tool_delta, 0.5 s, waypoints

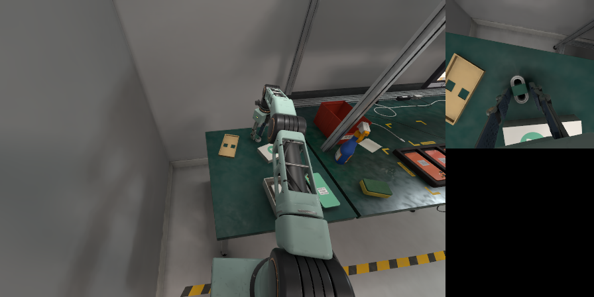R 204 653 751, -7 99 8, 83 1 56, 50. Base. Camera 690, 0 72 70, 100 0 0

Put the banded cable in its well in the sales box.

R500500504500500500500 B500500500
